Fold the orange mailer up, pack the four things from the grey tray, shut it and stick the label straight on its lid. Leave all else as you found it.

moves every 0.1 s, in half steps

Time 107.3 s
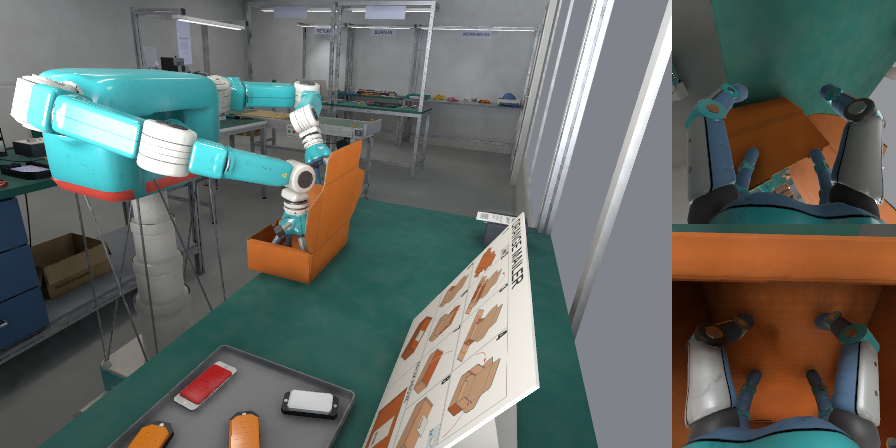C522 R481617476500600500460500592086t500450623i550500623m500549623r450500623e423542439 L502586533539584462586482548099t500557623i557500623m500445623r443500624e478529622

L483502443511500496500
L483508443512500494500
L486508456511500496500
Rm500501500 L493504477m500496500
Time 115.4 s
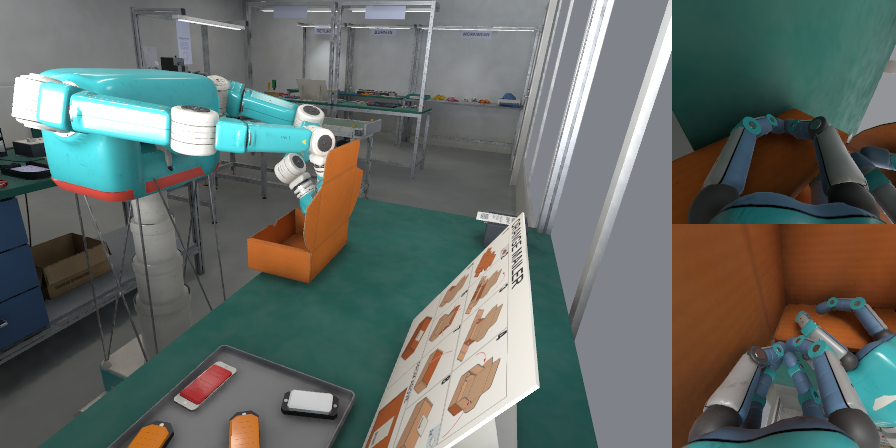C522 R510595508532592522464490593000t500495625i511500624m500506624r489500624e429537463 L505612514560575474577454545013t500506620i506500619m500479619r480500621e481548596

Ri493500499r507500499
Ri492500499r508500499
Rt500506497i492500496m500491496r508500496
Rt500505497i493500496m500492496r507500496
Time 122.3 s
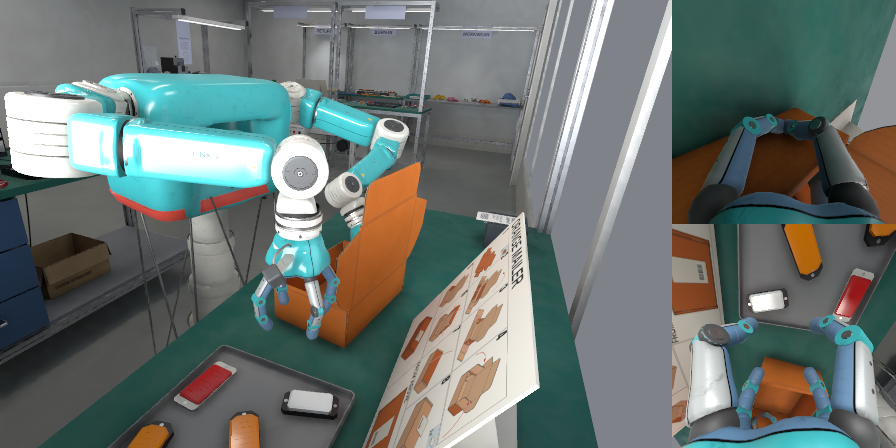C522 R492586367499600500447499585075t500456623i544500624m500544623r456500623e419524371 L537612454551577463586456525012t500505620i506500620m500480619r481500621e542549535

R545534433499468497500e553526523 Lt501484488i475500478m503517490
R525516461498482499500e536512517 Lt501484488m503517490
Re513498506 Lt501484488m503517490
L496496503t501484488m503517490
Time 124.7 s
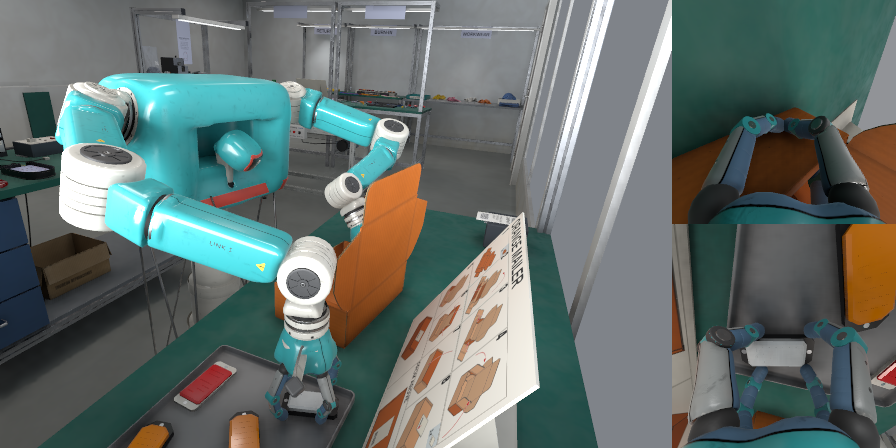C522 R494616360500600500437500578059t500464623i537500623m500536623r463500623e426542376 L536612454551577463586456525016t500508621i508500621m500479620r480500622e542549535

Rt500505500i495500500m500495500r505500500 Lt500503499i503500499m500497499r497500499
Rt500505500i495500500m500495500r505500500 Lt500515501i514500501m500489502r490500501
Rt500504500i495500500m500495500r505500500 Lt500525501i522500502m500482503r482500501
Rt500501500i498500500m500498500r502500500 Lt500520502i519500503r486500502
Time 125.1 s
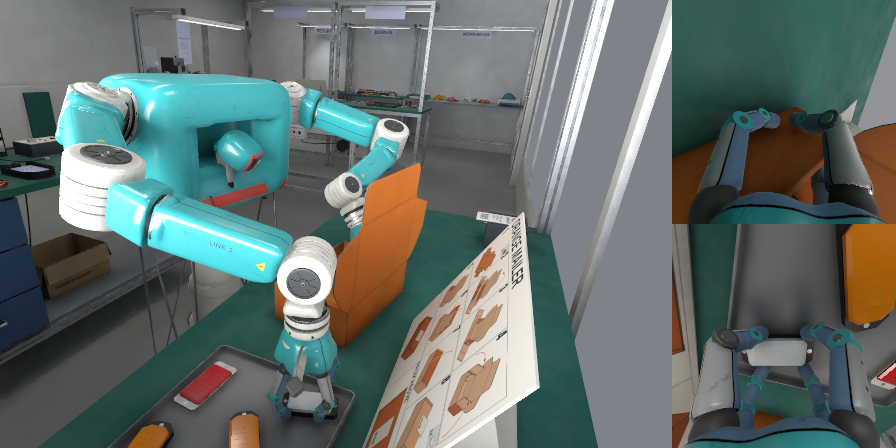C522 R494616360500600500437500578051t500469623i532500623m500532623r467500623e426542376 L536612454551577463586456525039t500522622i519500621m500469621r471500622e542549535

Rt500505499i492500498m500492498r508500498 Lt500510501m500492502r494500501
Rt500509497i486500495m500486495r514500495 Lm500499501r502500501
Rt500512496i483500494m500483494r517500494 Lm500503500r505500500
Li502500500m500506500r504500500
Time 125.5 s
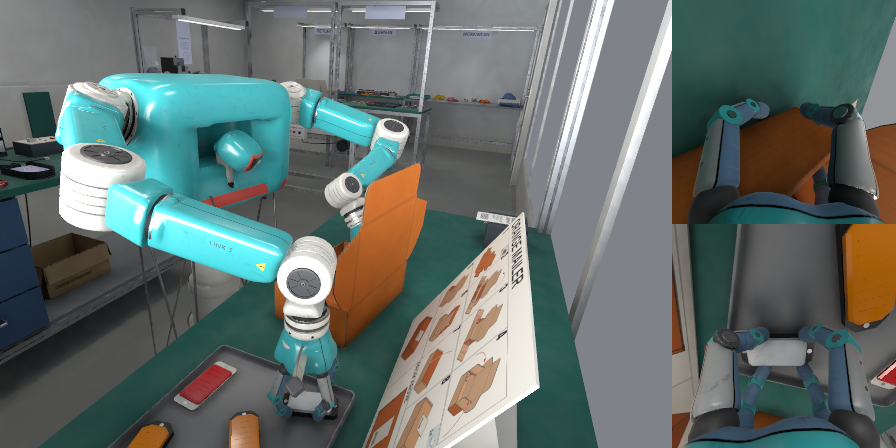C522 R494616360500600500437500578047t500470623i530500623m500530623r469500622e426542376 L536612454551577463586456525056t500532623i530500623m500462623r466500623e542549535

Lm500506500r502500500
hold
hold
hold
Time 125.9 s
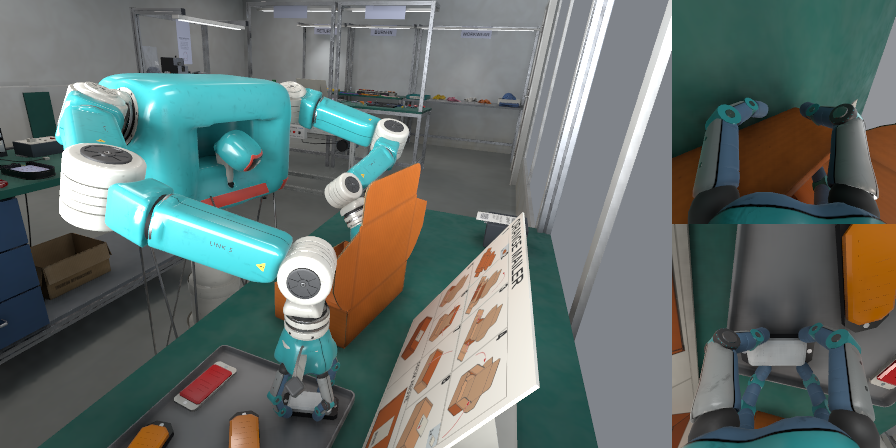C522 R494616360499600500437500578047t500470623i530500623m500530623r469500622e426542376 L536612454551577463586456525051t500532623i532500623m500468623r468500623e542549535

R500484500 L496484503503500504500
R499464502501502498500 L490464506508498511500
R497438501501506498500e490462489 L489440510511498519500
R496416500500508500500 L487422514510500529500
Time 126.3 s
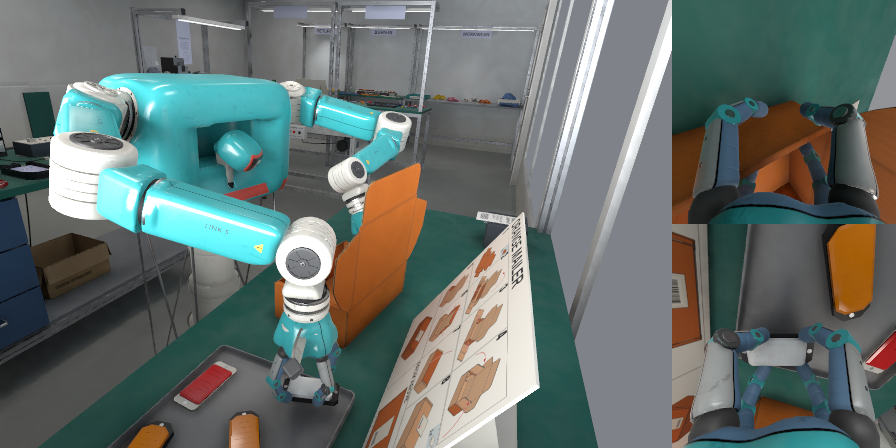C522 R494606360500600500439500579047t500470623i530500623m500530623r469500622e425537374 L534603456542585468590464524050t500532623i532500623m500468623r468500623e544543536

R481408516498508499500 L499412521508502539500
R458414537500508500500 L517410530502504547500
R434438559500506500500 L536416546496506549500
R421470577500504500500 L552428563495508547500
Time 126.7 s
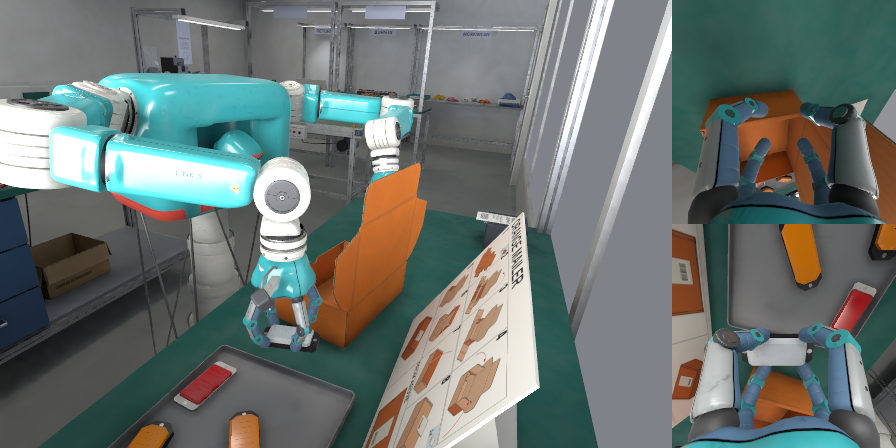C522 R484591370501600499443501582047t500470623i530500623m500530623r469500622e414527369 L539585464510594468598497521050t500532623i532500623m500468623r468500623e547532550

R444494593502506501500e461484488 L565436562495508542500
R491500607502512501500e512494503 L576436550494508539500
R533500611502516501500e556500518 L586440524495510533500
R557498607502518501500 L591446490496510527500
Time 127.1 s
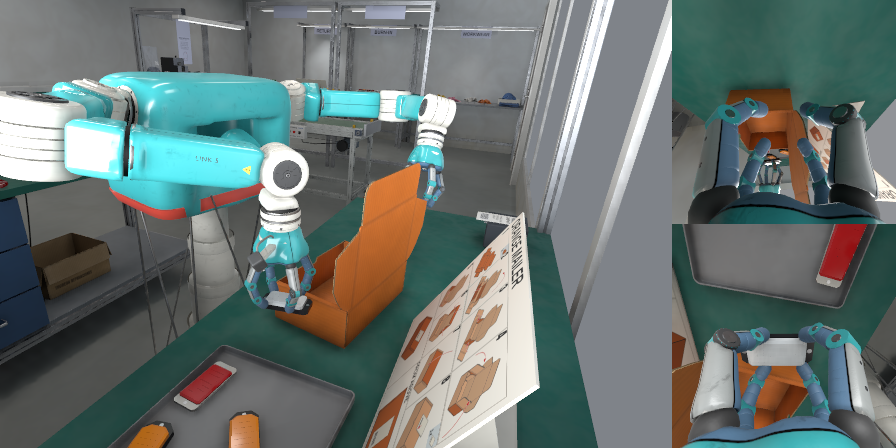C522 R484591392500600500451500587047t500470623i530500623m500530623r469500622e414525369 L557572472482592465596525514050t500532623i532500623m500468623r468500623e548528562

R566498603500518500500 L564460477498506517500
R569500602500518500500 L526486488
R571496603500518500500
R568496604500518500500 L498496504
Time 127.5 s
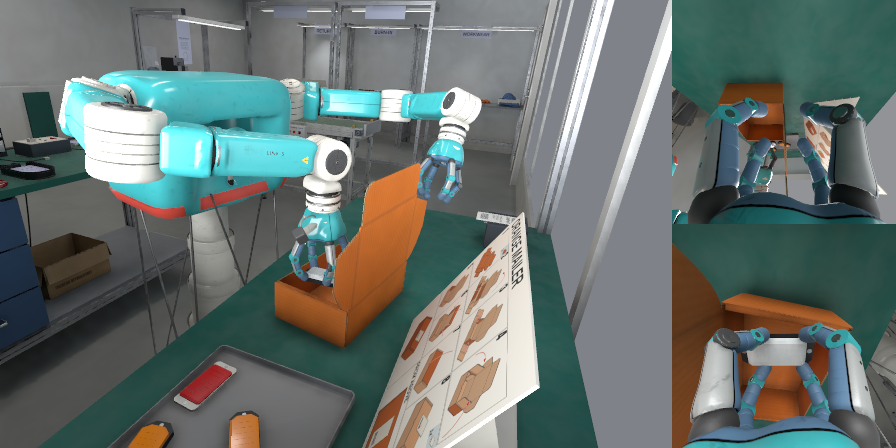C522 R500591415500600500464500593047t500470623i530500623m500530623r469500622e434527379 L562569469476591465595530513050t500532623i532500623m500468623r468500623e548527556

R566496603501520498500e583502568
R569496602501520498500
R566508598500518500500
R560526593500516500500
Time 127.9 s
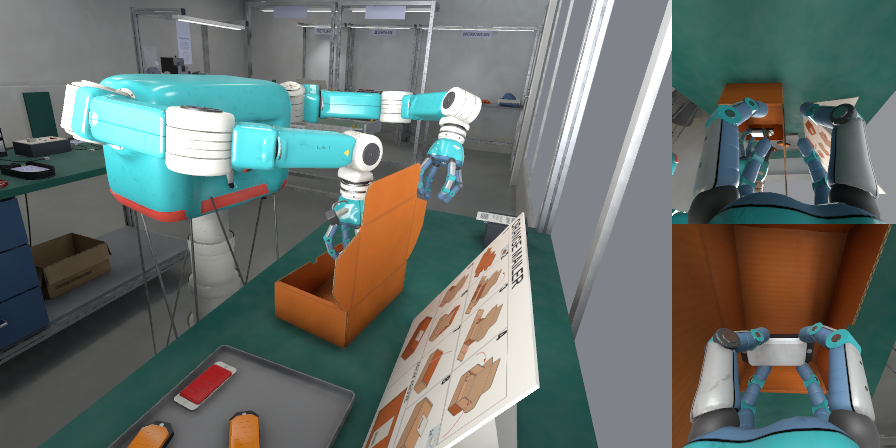C522 R515593437500600500478500598047t500470623i530500623m500530623r469500622e452529397 L563569469476591465595530513050t500532623i532500623m500468623r468500623e548528556

R543556567501510498500
R522580533501506498500
R505582509
R499566502e500532513
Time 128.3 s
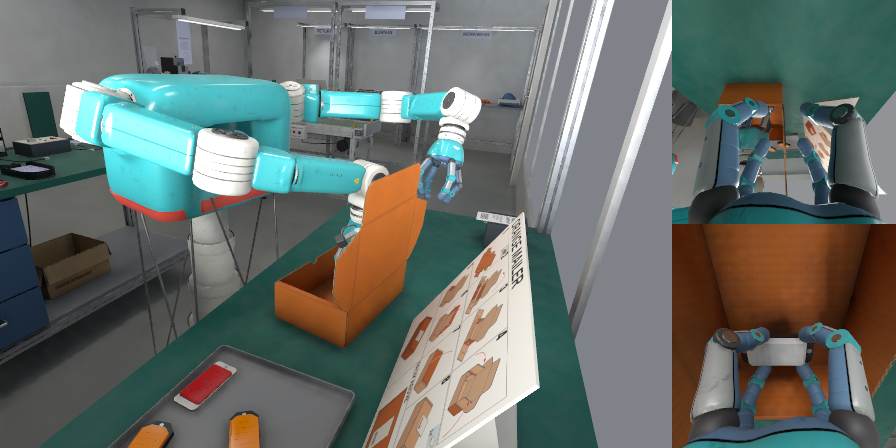C522 R519610444500600500482500598047t500470623i530500623m500530623r469500622e458539408 L562569469476591465595530513050t500532623i532500623m500468623r468500623e548528556

R499544502
R498530499
R498520499
hold
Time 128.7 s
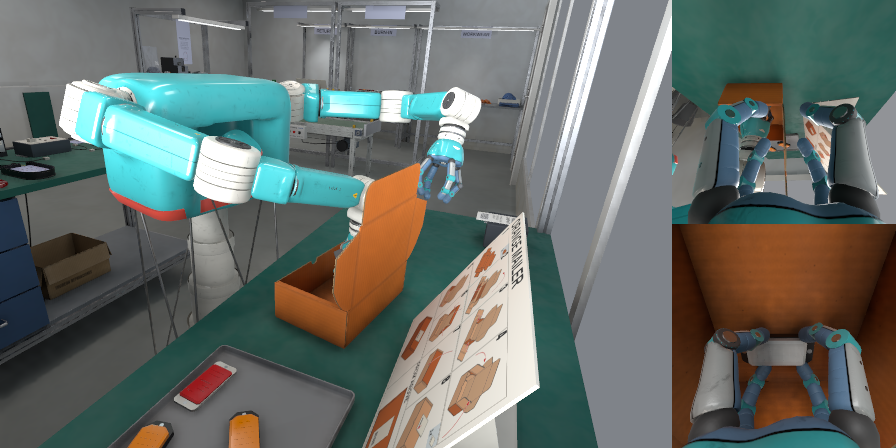C522 R520616443500600500482500598047t500470623i530500623m500530623r469500622e458543410 L562569469476591465595530513050t500532623i532500623m500468623r468500623e548528556

hold
R497498501t500507498i489499497m500489497r511499497
R497492501t500502499i497500499m500497499r503500499
R497476501t500499500i501500500m500501500r499500500
R499454502t500498500i502500500m500502500r498500500
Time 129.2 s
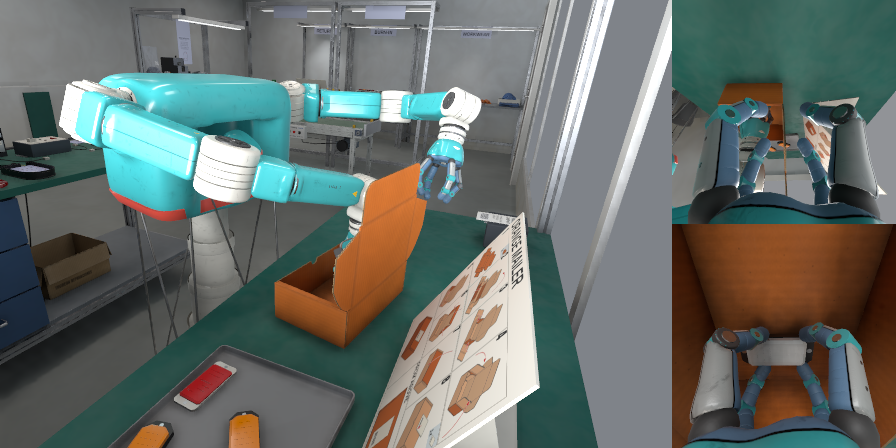C522 R519614443500600500482500598049t500469623i531500623m500531623r468500623e458542409 L562569469476591465595530513050t500532623i532500623m500468623r468500623e548528556

R499428502t500497500i503500500m500503500r497500500
R495410496t500496500i504500500m500504500r496500500
R481408475500506500500t500488500i511500500m500511500r488500500
R462418449500512500500i510500500r490500500e466448437
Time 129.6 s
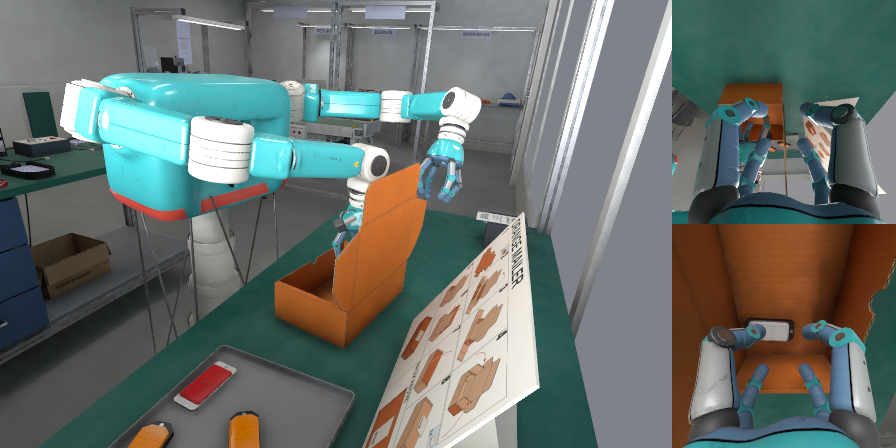C522 R518597441500600500484500599059t500463623i536500623m500536623r463500623e456533404 L562569470476591465595530513050t500532623i532500623m500468623r468500623e548528556

R447450426500516500500i508500500m500508500
R435482409499520502500
R431496403499522502500
R431498403500520500500
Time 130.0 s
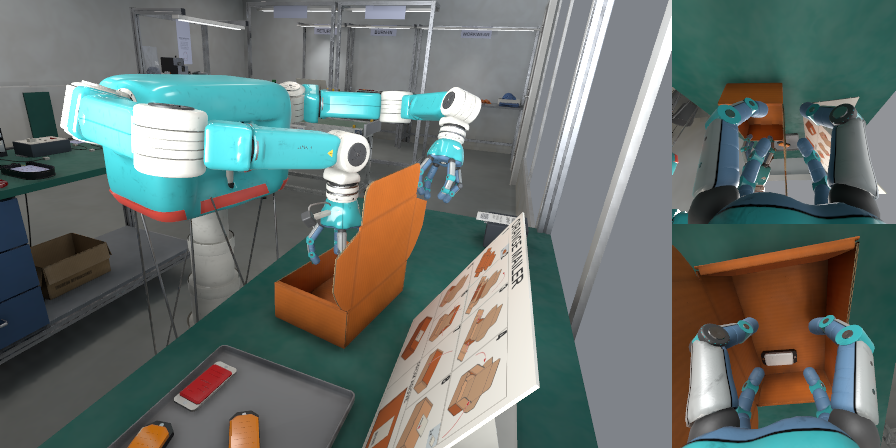C522 R505591422500600499498501600074t500456623i543500623m500543623r456500623e443528386 L562569469476591465595530513050t500532623i532500623m500468623r468500623e548528556

R433498404500520500500e415492433
R433498404500522500500e416488444
R431498403502522501500e413490450
R431496403500522500500
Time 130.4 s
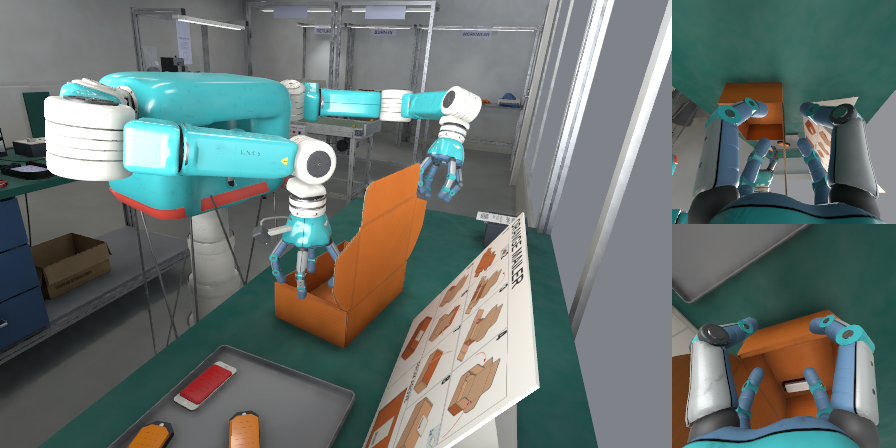C522 R490590401501600500514500599075t500456623i544500623m500544623r456500623e424525373 L562568469476591465595530513050t500532623i532500623m500468623r468500623e548528556

R431500403499522502500
R438494402500520500500
R447498397500520500500
R466496391500520500500e452492490
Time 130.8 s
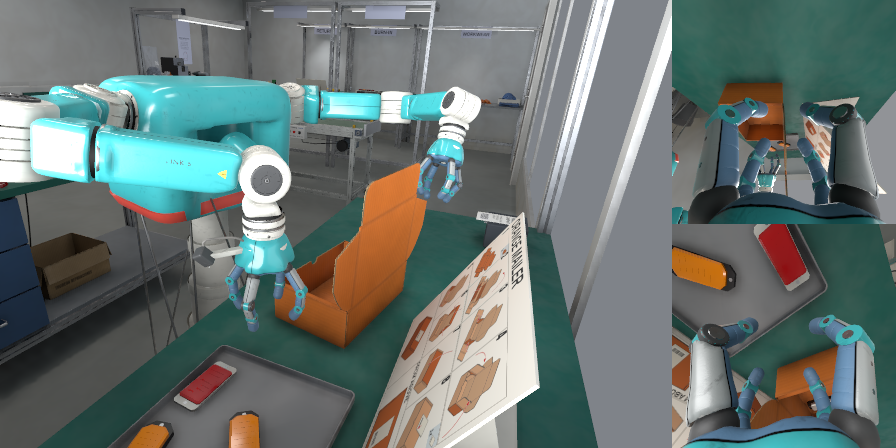C522 R478591381501600500528500596075t500456623i544500623m500544623r456500623e406525367 L562569469476591465595530513050t500532623i532500623m500468623r468500623e548529556

R486496385500518500500
R501498383499518502500
R505500383499518502500
R505496392498516499500
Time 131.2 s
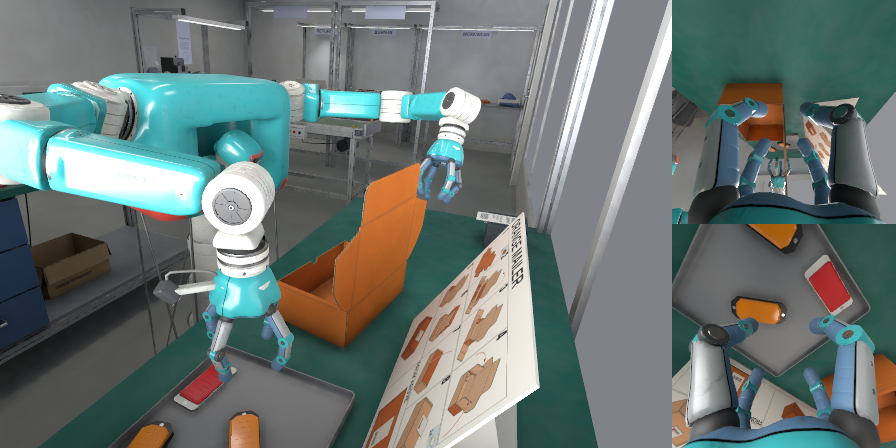C522 R475591352500600500543500590075t500456623i544500623m500544623r456500623e405526367 L562569469476591465595530513050t500532623i532500623m500468623r468500623e548528556

R503496435498510499500
R501496480
hold
R499496502
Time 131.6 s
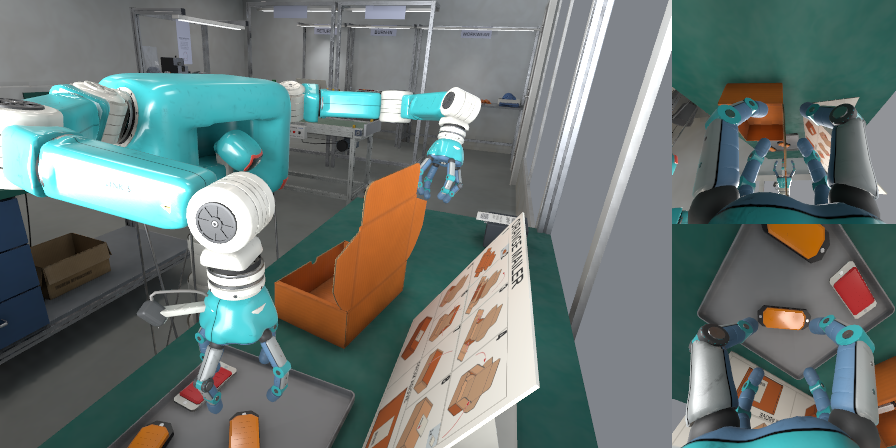C522 R476591344500600500547500588075t500456623i544500623m500544623r456500623e408527367 L562569469476591465595530513050t500532623i532500623m500468623r468500623e548528556

R497504501
R498538499500508500500
R500574500500516500500
R500582500500514500500e511538505
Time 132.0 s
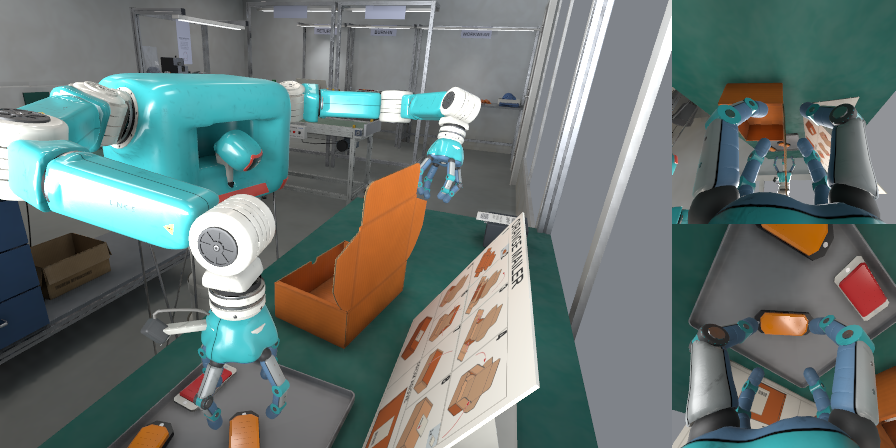C522 R476599343500600500552500585075t500456623i544500623m500544623r456500623e409531367 L562569469476591465595530513050t500532623i532500623m500468623r468500623e548528556

R497570501500508500500e511530505
R497552501500504500500
R499538502
R499530502
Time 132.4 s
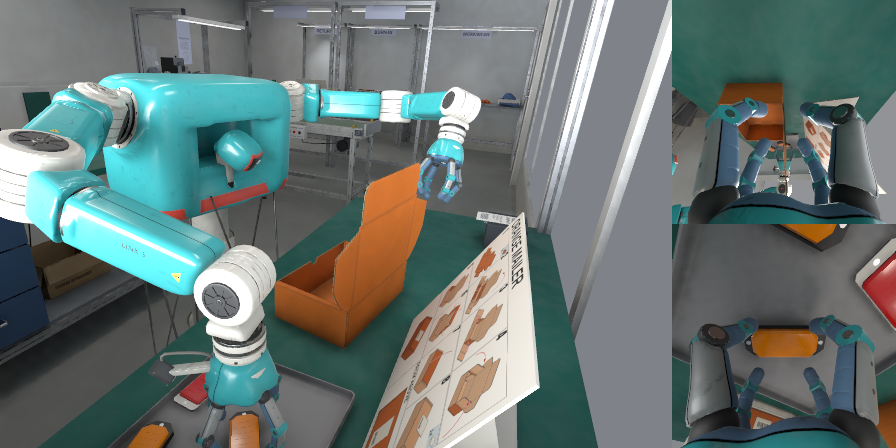C522 R476613343500600500556500583075t500456623i544500623m500544623r456500623e411537369 L562569469476591465595530513050t500532623i532500623m500468623r468500623e548528556

R499520502
R499510502
hold
R498496499
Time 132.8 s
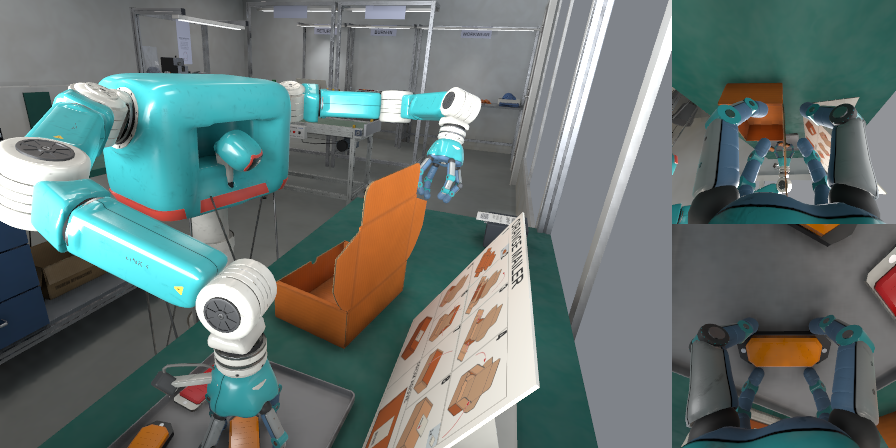C522 R476616344500600500556500583075t500456623i544500623m500544623r456500623e412539369 L562569469476591465595530513050t500532623i532500623m500468623r468500623e548528556

hold
Rt500504500i496500500m500496500r504500500
Rt500505500i495500500m500495500r505500500
Rt500505500
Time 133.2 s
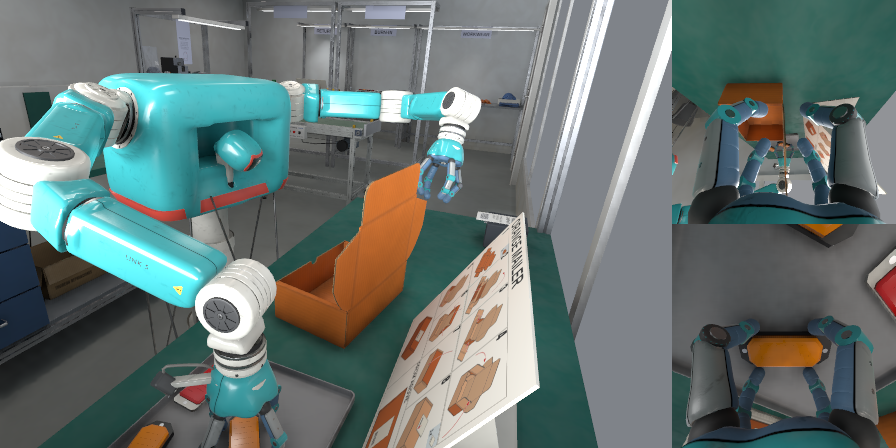C522 R476616343500600500556500583072t500457623i542500623m500542623r457500623e412539369 L562569469476591465595530513050t500532623i532500623m500468623r468500623e548528556

Rt500505500i495500500m500495500r505500500
Rt500505500i495500500m500495500r505500500
Rt500505500i495500500m500495500
Rt500505500i495500500m500495500r504500500
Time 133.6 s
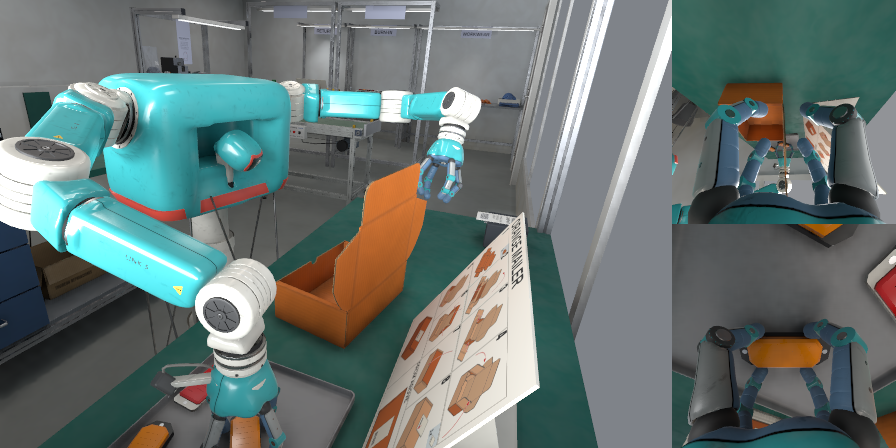C522 R476616343500600500556500583060t500463623i537500623m500537623r463500623e412539369 L562569469476591465595530513050t500532623i532500623m500468623r468500623e548528556

Rt500499500i499500500m500499500r504500500
Rt500502500i497500500m500497500
Rt500507498i490500498m500490498r509500498
Rt500512497i484500496m500484496r515500496
Rt500512497i483500495m500483495r516500495
hold
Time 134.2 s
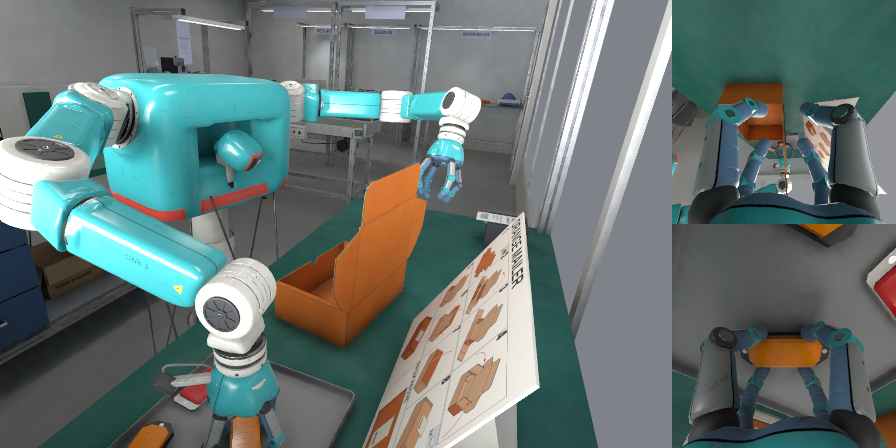C522 R476616343500600500556500583052t500467623i533500623m500533623r467500622e412539369 L562569469476591465595530513050t500532623i532500623m500468623r468500623e548528556

Rt500510497
R499494502
R499478502500498500500
R499456502499494497500
R497430501499492497500
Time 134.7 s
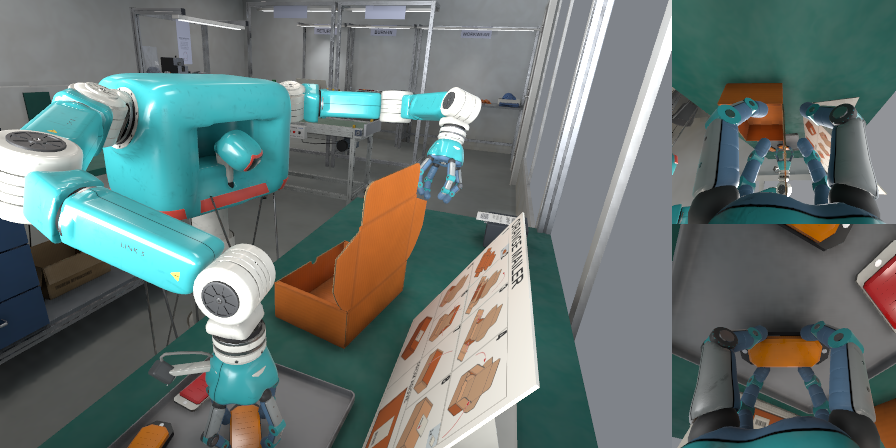C522 R476610344501600500553500585052t500467623i533500623m500533623r467500622e411537368 L562569469476591465595530513050t500532623i532500623m500468623r468500623e548528556

R497414505500488500500
R499410530500482500500
R495418562500480500500e475448492
R492448591500480500500
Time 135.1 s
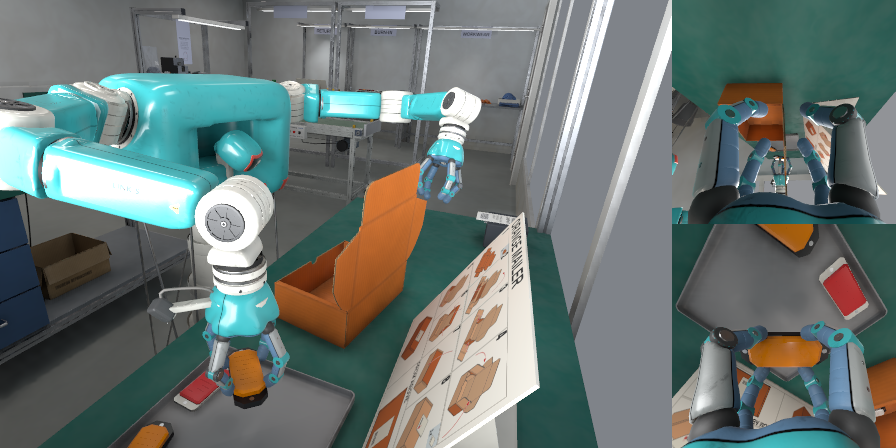C522 R475592353501600499542500591052t500467623i533500623m500533623r467500622e406527367 L562569469476591465595530513050t500532623i532500623m500468623r468500623e548528556

R493480612501480503500
R498496619502480501500
R510498618500478500500
R528498613500476500500
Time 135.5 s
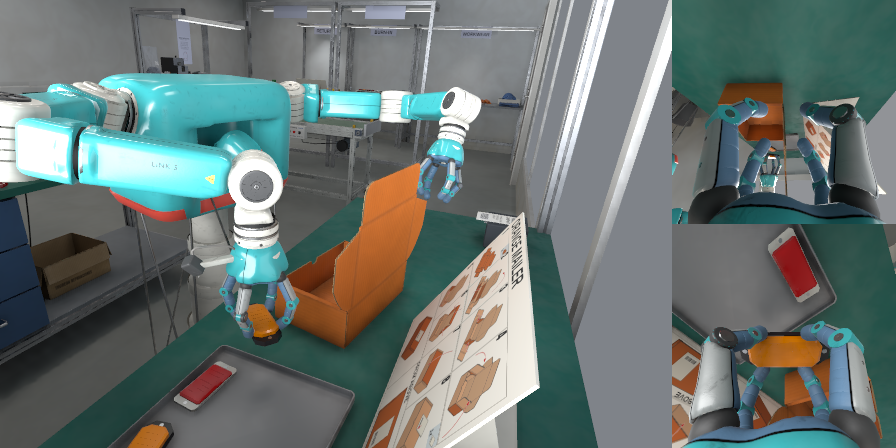C522 R476591375500600499528501596052t500467623i533500623m500533623r467500622e405525366 L562569469476591465595530513050t500532623i532500623m500468623r468500623e548528556

R547496609500476500500e565502518
R559498604502476501500e581504526
R565498600502476501500e587508535
R565498600500476500500e589512541
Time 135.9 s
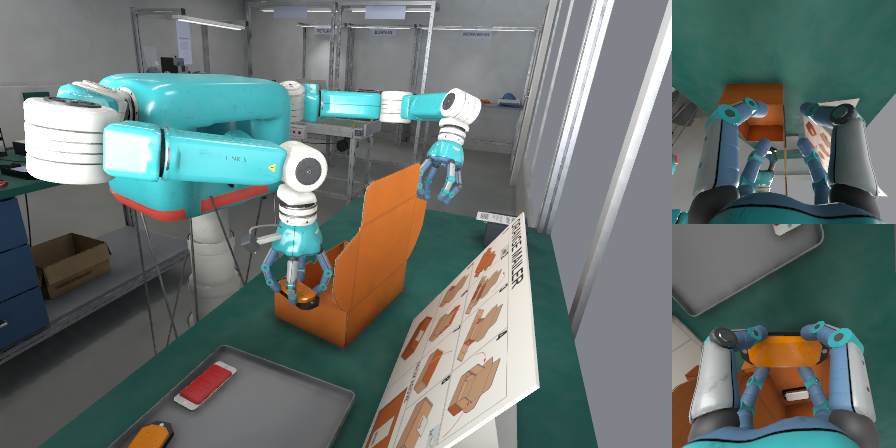C522 R490591401500600500508500600052t500467623i533500623m500533623r467500622e422526372 L563569469476591465595530513050t500532623i532500623m500468623r468500623e548528556

R568492599499476497500e586508548
R563502599500476500500e586512557
R567498596501476498500e581504563
R558522592500476500500
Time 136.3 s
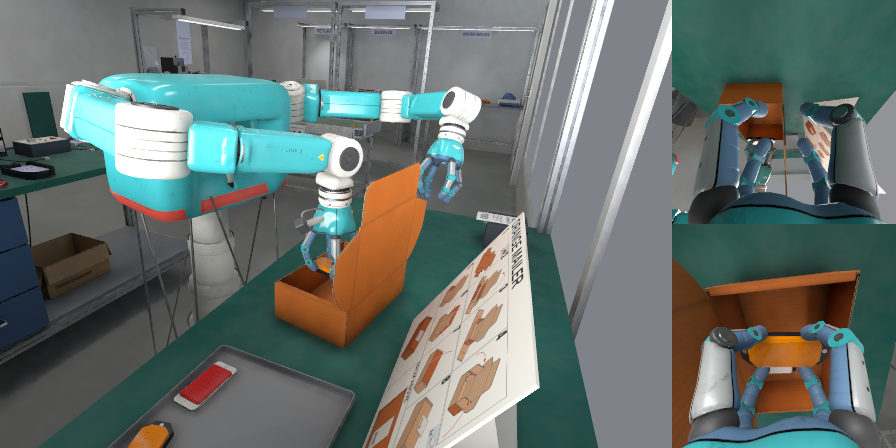C522 R503592420500600500492500600052t500467623i533500623m500533623r467500622e441527385 L562569469476591465595530513050t500532623i532500623m500468623r468500623e548528556

R551544578500480500500
R531566546501488498500
R509580518
R498572504
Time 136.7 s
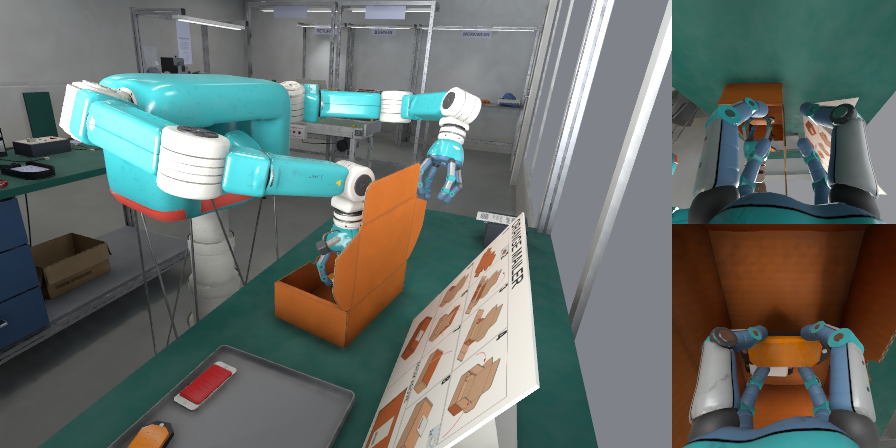C522 R511606431500600500481500598052t500467623i533500623m500533623r467500622e450537395 L562569469476591465595530513050t500532623i532500623m500468623r468500623e548528556

R500554500
R500538500500500500500
R498524499
R497510501
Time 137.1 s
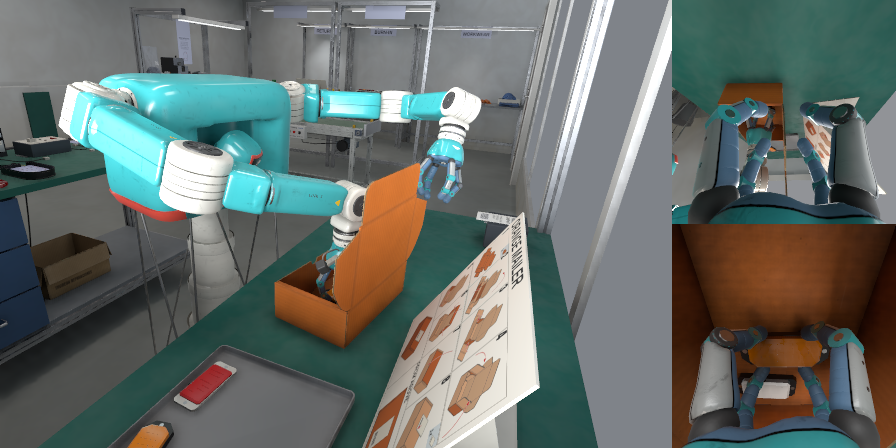C522 R511616431500600500482500598052t500467623i533500623m500533623r467500622e450543396 L562569469476591465595530513050t500532623i532500623m500468623r468500623e548528556

hold
hold
Rt500505499i492500498m500492498r507500498
R499492502t500499500i499500500m500499500r501500500
R499476502t500498500i501500500m500501500r499500500
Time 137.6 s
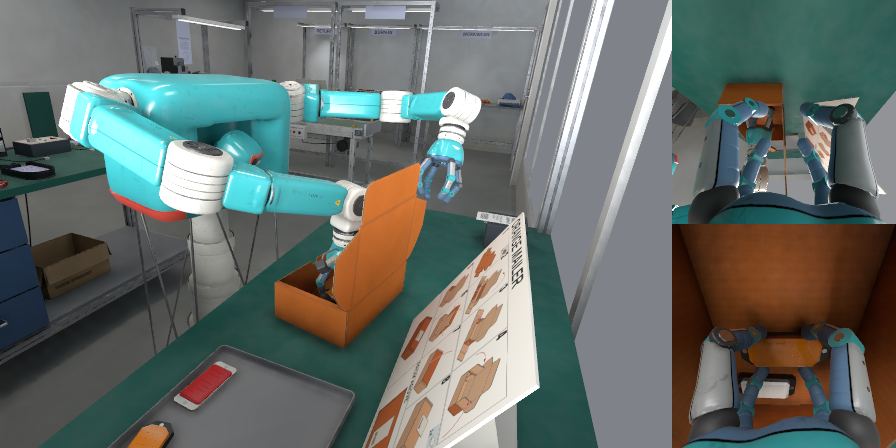C522 R511615431500600500482500598055t500466623i534500623m500534623r466500623e450543396 L562569469476591465595530513050t500532623i532500623m500468623r468500623e548528556

R500454500t500498500i503500500m500503500r497500500
R498428499t500497500i503500500m500504500r496500500e501454489
R493410497500502500500t500492500i508500500m500508500r492500500
R480408477500508500500t500491500i508500500m500508500r492500500
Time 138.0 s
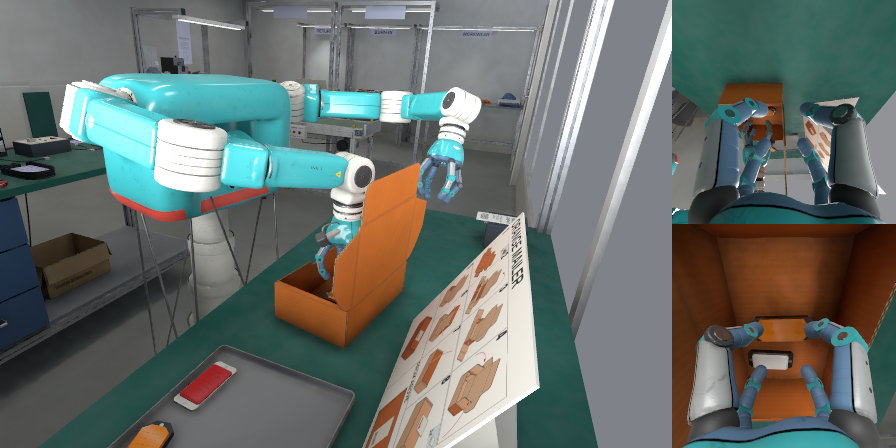C522 R510599430500600500483500599066t500460623i539500623m500540623r460500623e449534394 L562569469476591465595530513050t500532623i532500623m500468623r468500623e548528556

R463420451500518500500t500494500
R447450426500528500500
R435482409500532500500
R430496405499534502500e420488440
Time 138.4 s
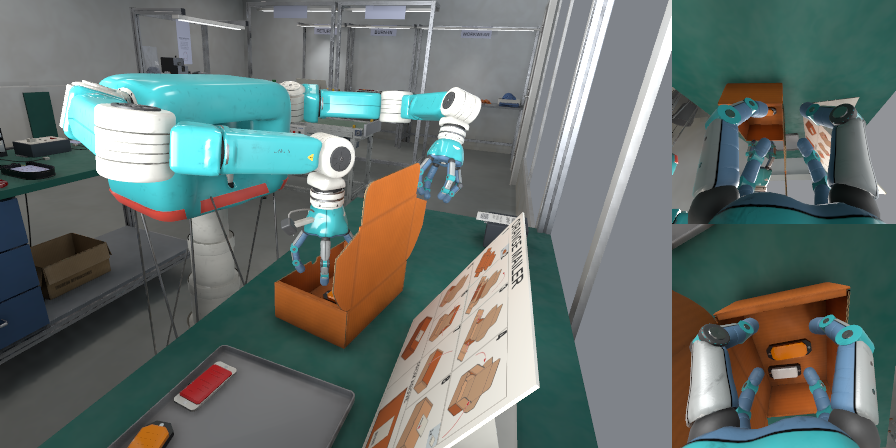C522 R500591415501600500501500600074t500456623i544500623m500544623r456500623e437528381 L562569469476591465595530513050t500532623i532500623m500468623r468500623e548528556

R430498405499536502500e417484447
R430498405500536500500
R431500403500536500500
R431498403500536500500
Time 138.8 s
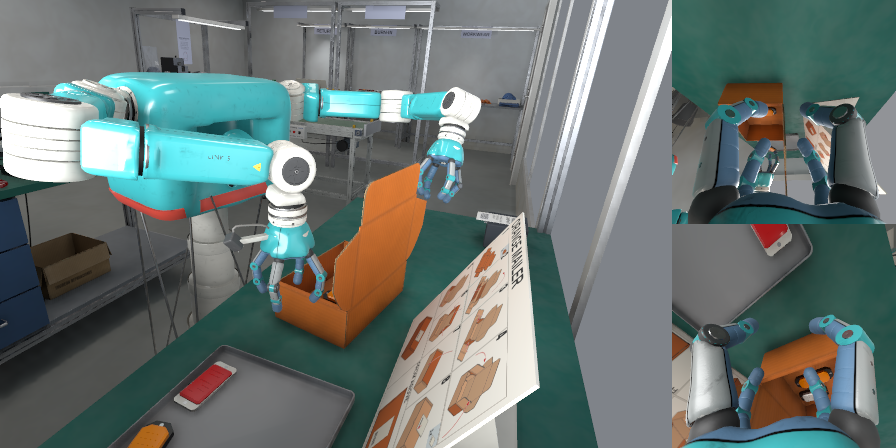C522 R483591391500600500532500595074t500456623i544500623m500544623r456500623e417525370 L562569469476591465595530513050t500532623i532500623m500468623r468500623e548528556

R432496405500534500500
R432496405500534500500
R431498403500534500500
R431498403500536500500e430484493
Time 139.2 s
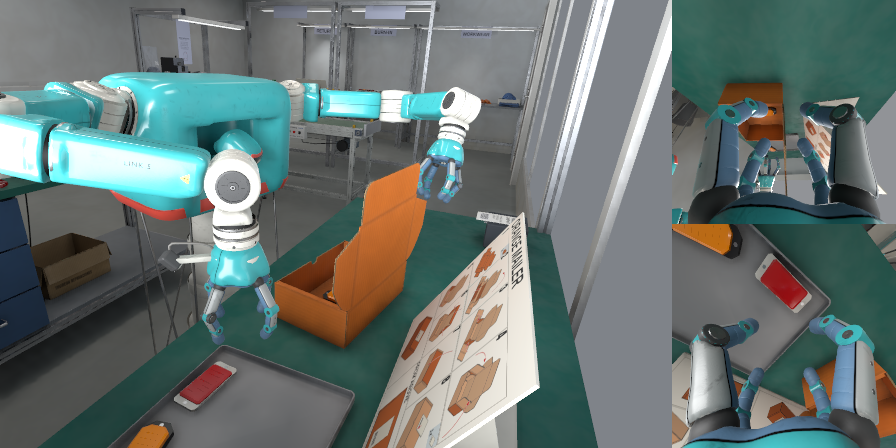C522 R468591370500600500556500583074t500456623i544500623m500544623r456500623e399524365 L562569469476591465595530513050t500532623i532500623m500468623r468500623e548528556

R433496404500536500500
R433496404500534500500
R430496405500534500500
R430498405500536500500
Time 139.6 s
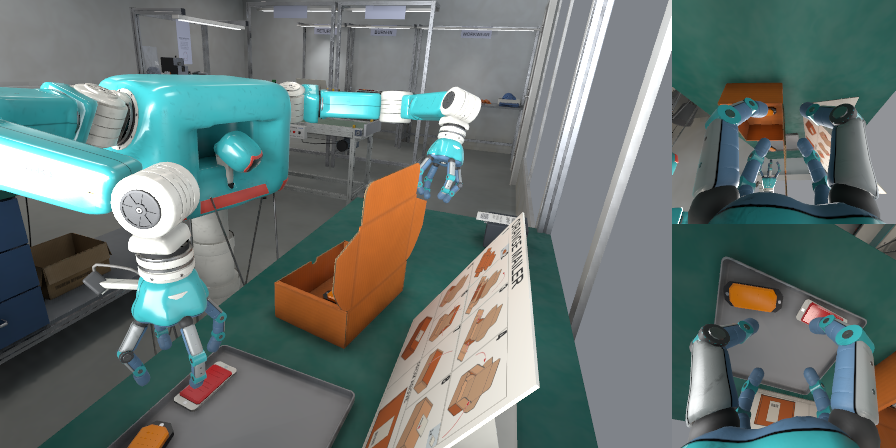C522 R453591348501600500576500565074t500456623i544500623m500544623r456500623e385521365 L562569469476591465595530513050t500532623i532500623m500468623r468500623e548528556

R437498410500534500500
R462498446500520500500
R485498484
hold
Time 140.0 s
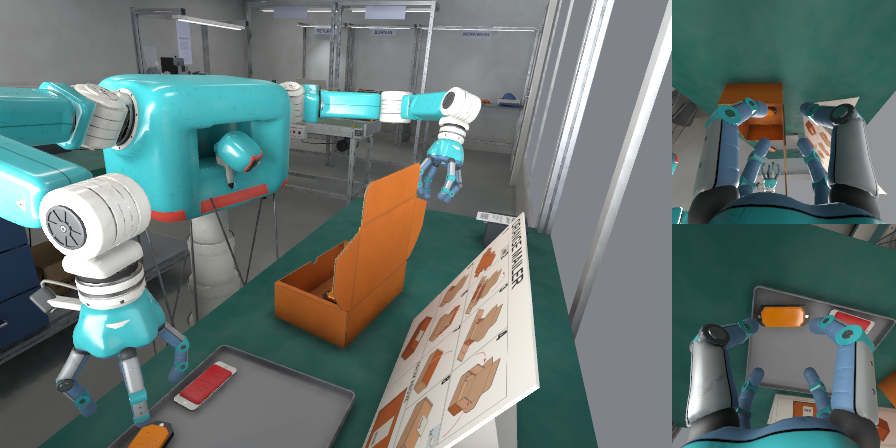C522 R446591338501600500583499555074t500456623i544500623m500544623r456500623e380521365 L562569469476591465595530513050t500532623i532500623m500468623r468500623e548528556

hold
R498538495
R494576488500502500500e515528496
R494584488
